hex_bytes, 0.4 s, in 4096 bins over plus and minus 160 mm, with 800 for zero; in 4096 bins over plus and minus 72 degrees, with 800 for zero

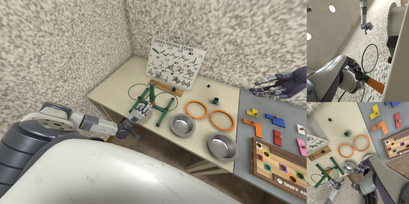R 414 308 299, -94 34 7, 34 94 -3, 32, tips 15 23 124, 24 70 126, 7 70 125, -10 40 66, -21 39 60. L -35 545 375, 46 0 89, -53 80 28, 29, tips 15 -23 124, 24 -68 125, 6 -68 125, -10 -40 66, -21 -39 60. Base. Head 24 54. Camera 1494, 0 81 59, 100 0 0

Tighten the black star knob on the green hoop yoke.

800800800800800800AA48008008008008008008008008008008008008008008007FD7F88028018017CABE48057DB80480881A8088008107F7800800800800800800800800800800800
